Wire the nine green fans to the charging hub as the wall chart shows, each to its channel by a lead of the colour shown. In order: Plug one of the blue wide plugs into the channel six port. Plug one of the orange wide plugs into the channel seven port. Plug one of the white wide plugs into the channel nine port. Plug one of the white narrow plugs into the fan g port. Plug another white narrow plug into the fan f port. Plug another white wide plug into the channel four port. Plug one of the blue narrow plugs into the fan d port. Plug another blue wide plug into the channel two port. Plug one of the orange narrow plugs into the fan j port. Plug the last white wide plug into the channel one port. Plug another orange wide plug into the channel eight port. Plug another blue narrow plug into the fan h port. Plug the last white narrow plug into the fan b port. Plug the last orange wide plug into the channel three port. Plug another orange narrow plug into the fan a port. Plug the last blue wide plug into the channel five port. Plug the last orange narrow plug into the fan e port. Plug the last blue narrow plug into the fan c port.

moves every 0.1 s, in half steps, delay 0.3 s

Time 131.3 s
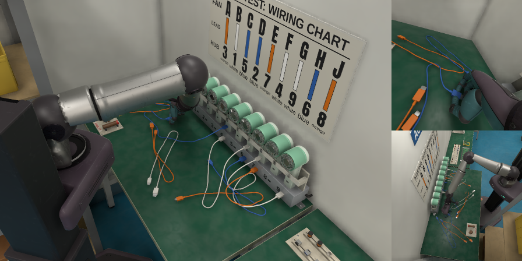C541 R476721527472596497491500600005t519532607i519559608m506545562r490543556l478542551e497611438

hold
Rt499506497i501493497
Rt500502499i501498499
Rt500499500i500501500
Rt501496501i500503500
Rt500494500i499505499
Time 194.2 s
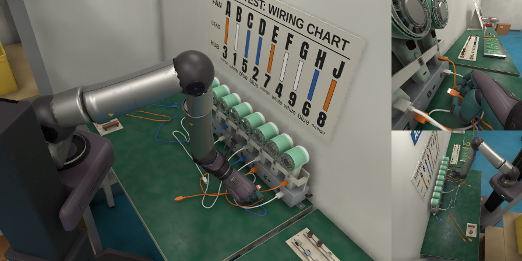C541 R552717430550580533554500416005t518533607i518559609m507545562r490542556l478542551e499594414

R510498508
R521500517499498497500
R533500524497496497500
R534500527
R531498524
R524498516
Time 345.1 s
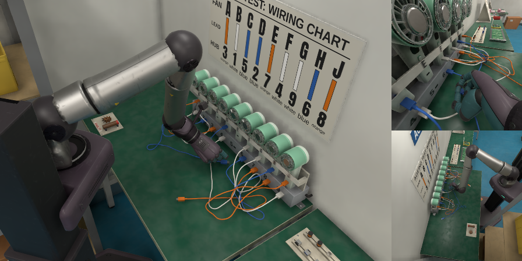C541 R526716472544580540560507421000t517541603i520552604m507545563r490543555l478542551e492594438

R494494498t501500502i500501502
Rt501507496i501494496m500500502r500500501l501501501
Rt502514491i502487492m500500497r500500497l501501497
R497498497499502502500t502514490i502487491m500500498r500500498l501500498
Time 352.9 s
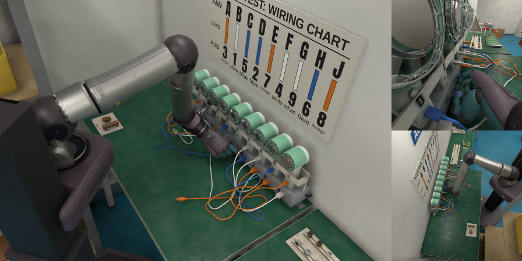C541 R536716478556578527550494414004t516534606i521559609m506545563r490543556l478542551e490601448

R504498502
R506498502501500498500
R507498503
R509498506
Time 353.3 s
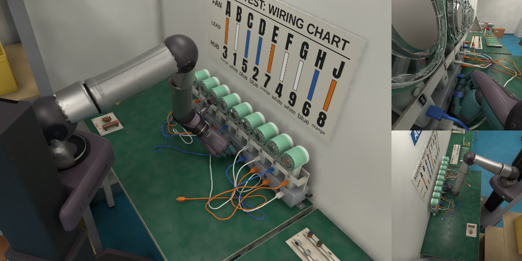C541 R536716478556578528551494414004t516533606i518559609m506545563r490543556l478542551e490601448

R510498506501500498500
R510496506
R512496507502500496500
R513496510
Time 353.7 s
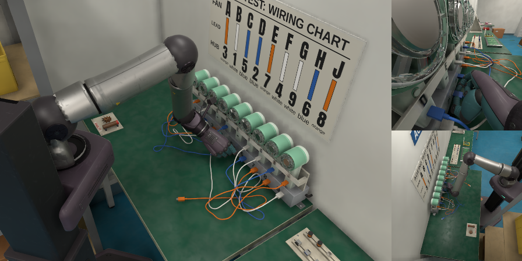C541 R537716478557578528550494414004t516533606i518560609m506545563r490543556l478542551e490601448

hold
hold
hold
hold
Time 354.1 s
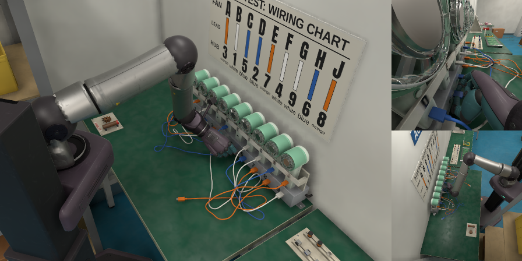C541 R538716479558577528550494414004t515534606i518560609m506545563r490543556l478542551e490602448

R501496503
R498496499t504513493i503485491
Rt501505498i501494497
Rt500499500i500501500
Rt499497500i499503500
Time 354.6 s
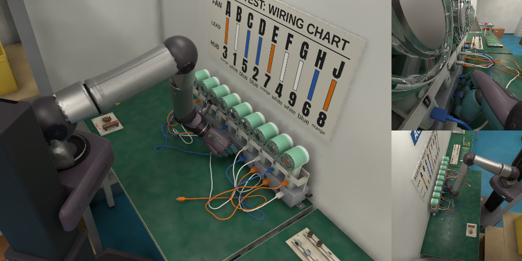C541 R538716479558577528550494414004t515534606i518560609m506545563r490543556l478542551e490602448

Rt500494500i499505500
Rt500492499i498510498m500499505r500499502l500499504
Rt501494500i498508498m500499506r500498506l500499503
Ri499504499m500500507r500499504l501498506
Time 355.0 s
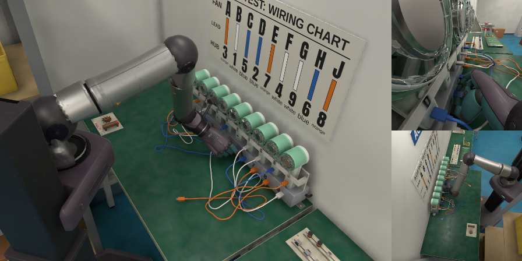C541 R538716479558576528550493414006t515533606i518561609m506545563r490543556l478542551e490602448

R495496496t502500501m500500506l501499503
R487486490i500499500m500500505r500500502l500500503
R474472483i500499500r500500503l500500502
R451460467m500500502r500500502
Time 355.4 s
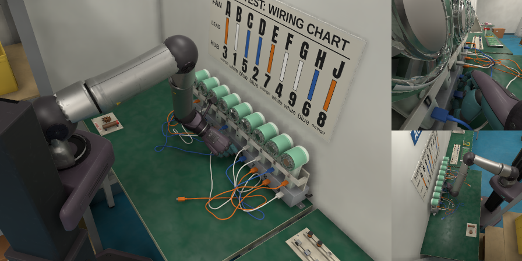C541 R538716479558577528550494414017t516525606i517570608m506544568r490541560l478540554e490602448

R429452452500506500500r500499504l501499502
R412452434499526502500t500503499i500497499m500499500r500499502e492454484
R405456425500550504500t500501500i500499500m500500501r500499502
R406462419500572506500t500504499i501496498m500500499r500500499
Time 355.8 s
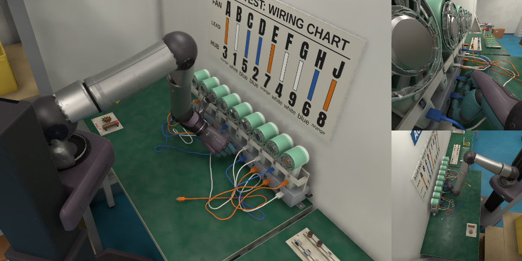C541 R535712477558577528550494414016t517525606i517569608m506544573r490541563l478540558e489598447

R410464418500586506500t500499500i500500501m500500501r500500501
R413468417500592506500t500502499i500497499m500500499r500501500
R415468418500596506500t500498501i500501501m500500501r500500501
R418470421501596509500t500499501e520496456
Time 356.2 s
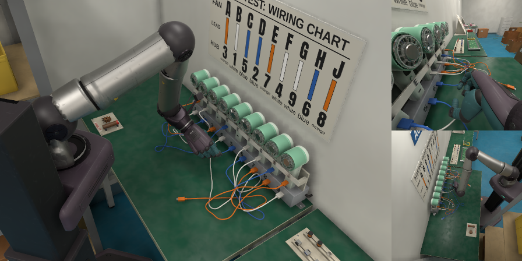C541 R520705465561577516531495405013t517527606i517567607m506543574r490540565l479539559e488591445

R423472423503598508500e523494443
R435478431503598508500e526498435
R448484438504598506500e528504431
R461492447504598506500
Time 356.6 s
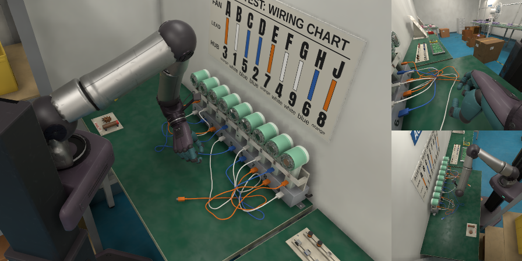C541 R506700451559579484480496402013t517527606i518567608m506543574r490540566l479539559e489589441

R470496451507598505500
R476500453507598505500
R479500455507596503500
R479500455507596503500
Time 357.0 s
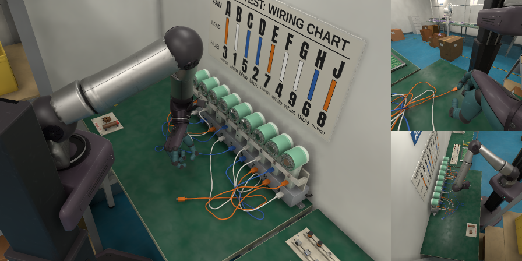C541 R496697440540582459433496426014t517527606i518567608m506543574r490540566l479539559e493589430

R479498455508596501500
R482500454509596499500e503498376
R484502455507596499500e498510357
R491508459508596497500e493528342
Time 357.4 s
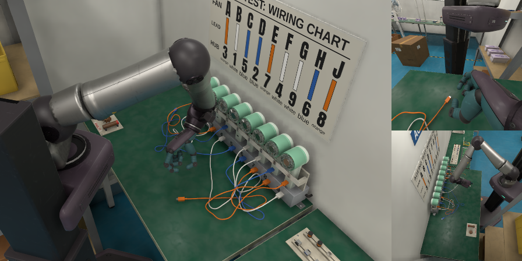C541 R491697432513584448404497472014t517527606i518567608m506543574r490540566l479539559e497589416

R501516466506596496500e485536341
R514526476506596496500e479538360
R525536480504594495500
R532542485505594493500
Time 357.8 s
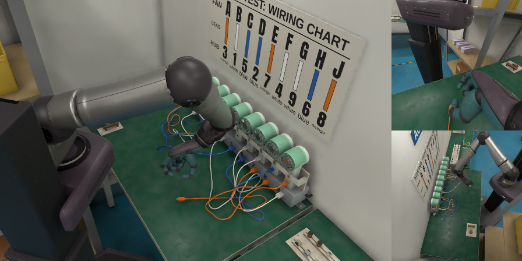C541 R488698425486586452403498525014t517527606i518567608m506543574r490540566l479539559e497590394

R536546486503594493500
R535546488503594493500
R533544488503590493500e459528410
R528536490500574494500e461526421
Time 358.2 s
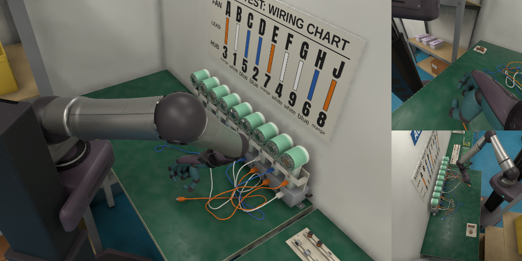C541 R490703422466588468430499571014t517527606i518567608m506543574r490540566l479539559e493596374

R519524495500550496500
hold
hold
R499502502
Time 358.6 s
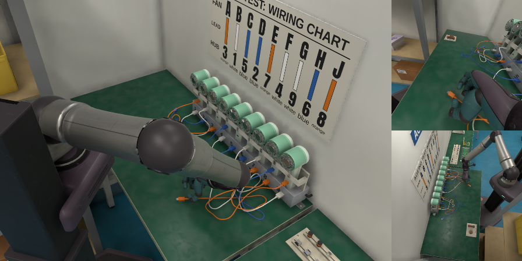C541 R496710421458590488473500596014t517527606i518567608m506543574r490540566l479539559e487600359

hold
hold
hold
hold
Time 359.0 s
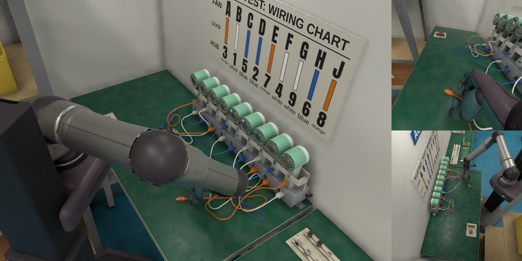C541 R497712421457590493484500599014t517527606i518567608m506543574r490540566l479539559e485602356

hold
hold
R497498503
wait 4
R487512505501490498500
R476524512501480498500
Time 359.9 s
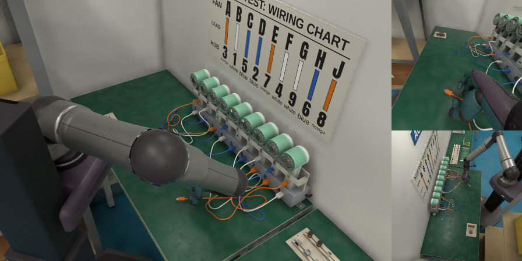C541 R497712421458590493484500599014t517527606i518567608m506543574r490540566l479539559e485602356

R465538518501470498500
R465542518501470498500
R473542513500478500500
R484536507
hold
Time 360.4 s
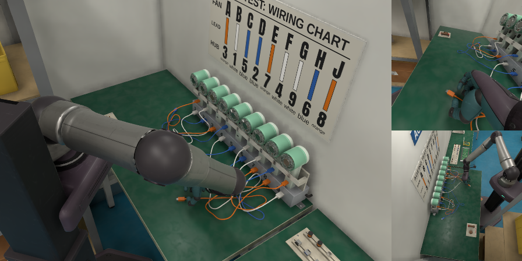C541 R494715422459591489475500597014t517527606i518567608m506543574r490540566l479539559e487604358

R497512501
R498504499
hold
Rt500505500i500495500
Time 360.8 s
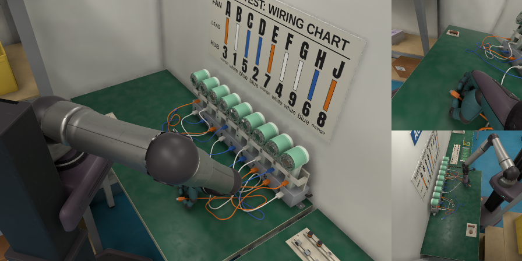C541 R491721424460590486466500594014t517527606i518567608m506543574r490540566l479539559e490609362

hold
Ri500495500
Ri501495500
Ri501495500
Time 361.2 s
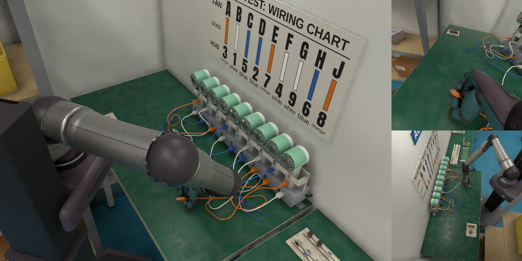C541 R491722424460591485466500594011t517529606i518565608m506543574r490540566l479539559e490609362

Rt500502500i501495500
Rt500503500i500495500
Rt500502499i500497498m500500499
Rt501509495i502491494m500500497r500500498l500501498
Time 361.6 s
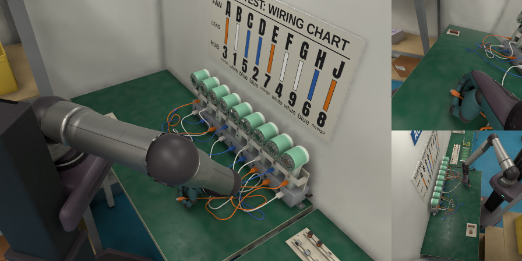C541 R491722424460591486466500594005t518532606i519559608m506543574r490540566l479539559e490609362

Rt502515491i503486490r500500497l501500497
Rt501511494i502489493m500500497l501500497
Rt501506497i501493496m500500497r500500497l501501498
Rt501505497m500500497r500500497l501500498
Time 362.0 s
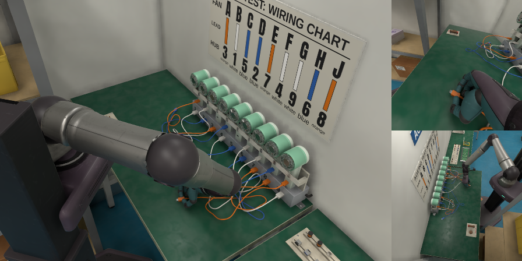C541 R491722424460591486466500594002t517533606i519557608m506543573r490540565l479539558e490609362

Ri501493496m500500497l500500498
R497490501m500500497r500500497l500500498
R497476501
R499452502500496500500m500500497r500501497l500501498
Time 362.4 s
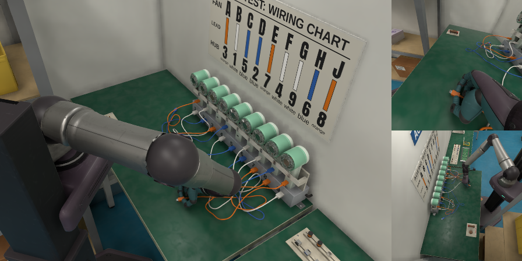C541 R491722424460591486466500594002t518534606i519558608m506544569r490540561l479540555e490609362

R498432504500490500500
R498436510500472500500
R498452516500454500500m500501498r500501498l500501499
R498474521499438502500t501506497i502492495l500501499
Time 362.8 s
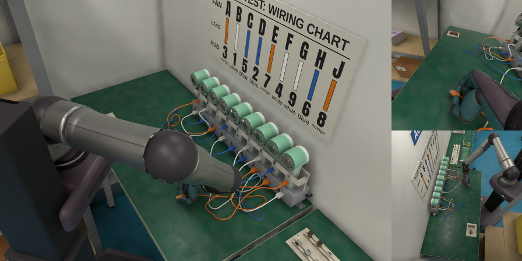C541 R491718424460591485465500594002t518534606i518558608m506544566r490541558l479540553e490607361

R499484523499430502500t500504498i501493496l500501499
R497488523499426502500t500505498m500501499r499502499
R497490523497426501500t500504498
R495490524497426501500
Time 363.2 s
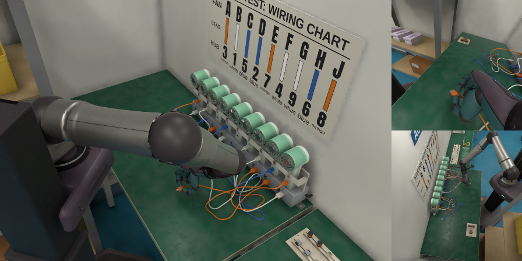C541 R491710426465591476443500582002t518534605i519558608m506545563r490542556l478541551e492601367

R497492523497426501500
R499492523497426501500
R501492524497426501500
R505492526497428501500
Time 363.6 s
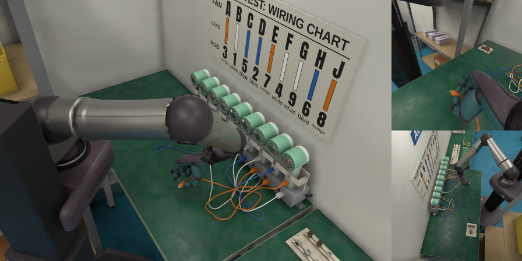C541 R492708429477590463414500552003t518534606i518558608m506545563r490543556l478542551e497601381

R506492528497428501500
R508492529497428501500e504502580
R509492530498426499500
R510492528498426499500
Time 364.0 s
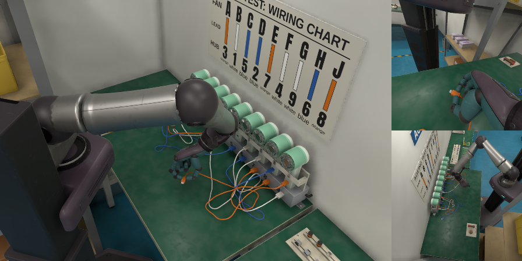C541 R493707433494590456401499512003t518534606i518558608m506545563r490543556l478542551e500601396

R512492529498426499500t500505497
R512492529498426499500
R512494529498426499500
R512494529498426499500
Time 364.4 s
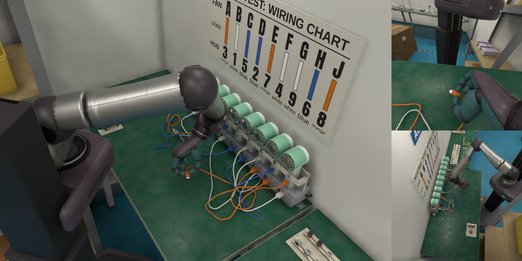C541 R496706437512589456404499471003t518534606i518558608m506545563r490543556l478542551e501601409

R512494529498426499500e487488553
R515492528499428497500e486486546
R515492528499428497500e485484542
R518492529499428497500e484482539
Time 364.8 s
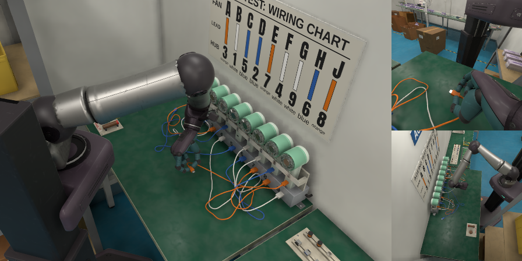C541 R499705443529589464424499435003t518534606i518558608m506545563r490543556l478542551e499599420

R520492532499426497500
R523492533499426497500
R527492535499426497500t500506497i502491495
R531492536499426497500t500505497i501492495
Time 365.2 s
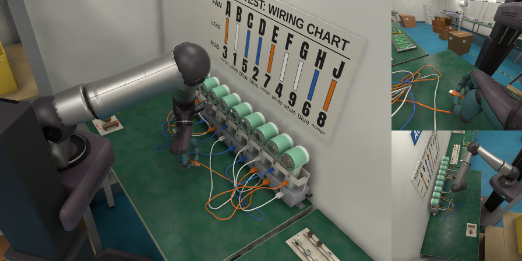C541 R502704448542588478456498410003t518534606i518558608m506545563r490543556l478542551e497596427

R531492536501426498500
R530490538501428498500e488472502
R530490538501428498500t500507496i502491494e489474495
R539492542502430496500t501509495i503489493e492476493
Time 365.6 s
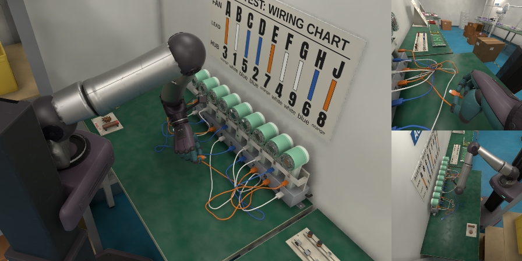C541 R507704455548588497497498400003t518534606i518558608m506545563r490543556l478542551e494592432

R548494546502434496500t501511494i503487492e493480491
R558496547501446498500t501512493i502486491e497488490
R562500549501462498500t501514492i500485490
R562502545501478498500t502514492
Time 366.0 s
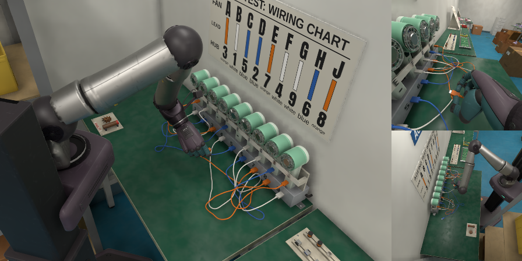C541 R513702462546587517537498407002t518534605i521557607m506545563r490543556l478542551e492588432

R556504538t502513492i503485490
R538502524t502511493i502487491
R521500513t501507496i500491494m500500499l500500499
Rt500504498i501493496
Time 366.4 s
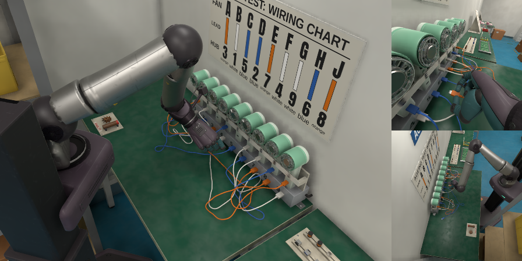C541 R523703470542587526555498417002t517534606i520558608m506545563r490543556l478542551e492587431

hold
hold
hold
hold
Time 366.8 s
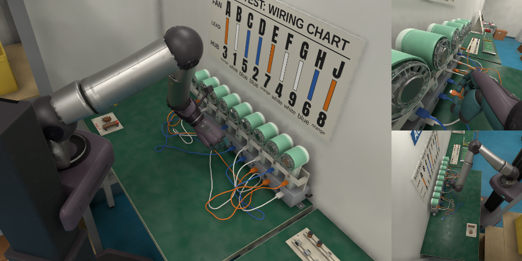C541 R527703473542587526556498417003t518534606i518558608m506545562r490543556l478542550e493588431

hold
R497498497
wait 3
R512498507502498501500
R526498515
R540498525
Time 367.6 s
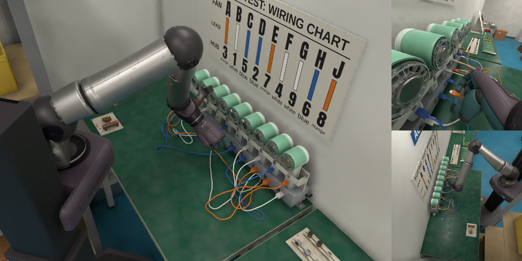C541 R527703473542587527556498417003t518534606i518558608m506545562r490543556l478542550e493588431

R543498526502498501500
R536498523
R526498517
R517498511502500501500
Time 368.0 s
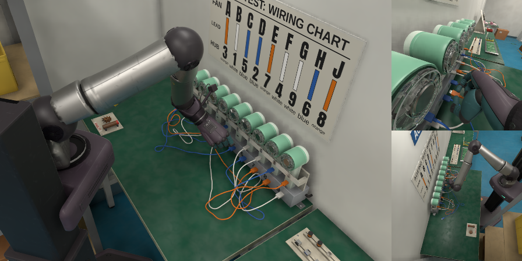C541 R532703475542587527557499418003t518534606i518558608m506545562r490543556l478542550e493589431

R510498506
R506498502502504501500
R504496502500508500500
R504494502500510500500
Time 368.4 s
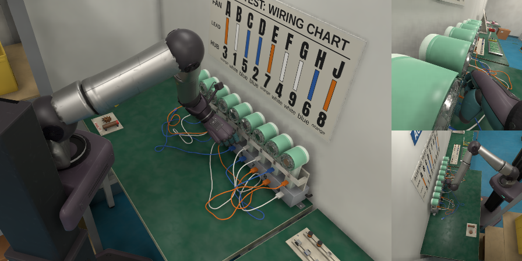C541 R536703478541587528557500418003t518534606i518558608m506545562r490543556l478542550e493590432

R503494503500512500500t501506496i502491494m500500501l501500501
R504494502502512501500t501508495i502490493
R504494502502512501500t502510494i503488492
Rt502511494i503486492
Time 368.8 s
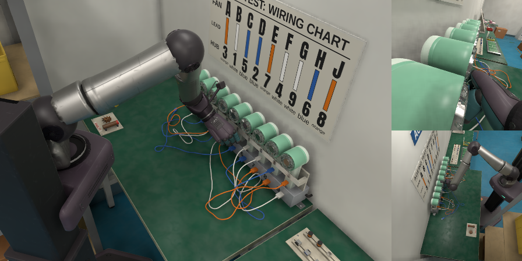C541 R537703479542587527554500416003t517534606i518558608m506545562r490543556l478542550e493591432

Rt503513493i503485490
Rt503513493i502484490
Ri503484489
hold
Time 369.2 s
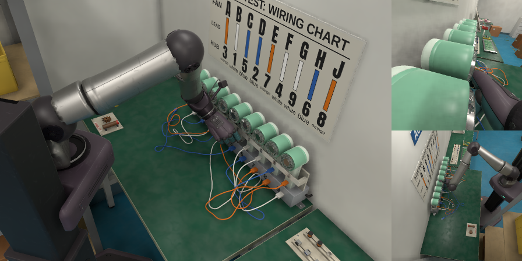C541 R537702479543587525549501413002t516535605i519558608m506545563r490543556l478542551e493591433

hold
R504500502
R506500502
R507500505
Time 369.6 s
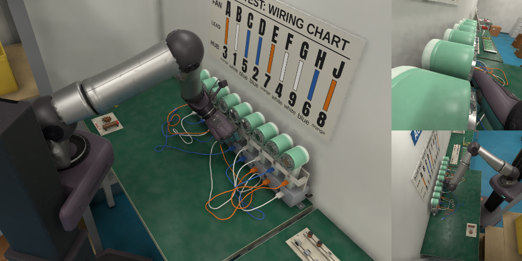C541 R537702479543587525549501413002t516535605i519558608m506545563r489543556l478542551e493591433

R509498506
R510498506
R511498509
R511498509
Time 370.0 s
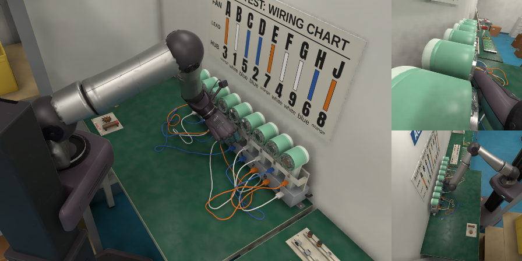C541 R537702479543587525549501413002t516535605i519558608m506545563r489543556l478542551e493592433

R511498509
R510500508
R506500507
hold
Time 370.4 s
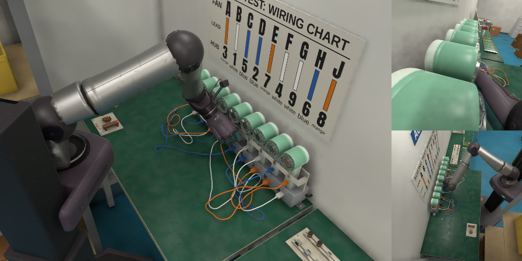C541 R539702479543587525549501413002t516535605i519558608m506545563r489543556l478542551e493592433

hold
hold
hold
hold
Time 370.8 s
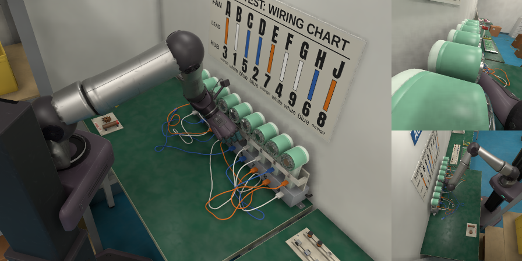C541 R539702480543587525549501413002t516535605i519558608m506545563r489543556l478542551e493592434

hold
R497498501
R496498498
R494498498
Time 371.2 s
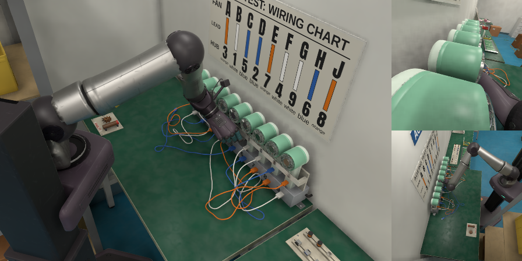C541 R539702480543587525549501413002t517535605i519558607m506545563r490543556l478542551e493592434

hold
Rt503511494i503486491
Rt503507497i502490494m500500499
Rt502504498i502493496
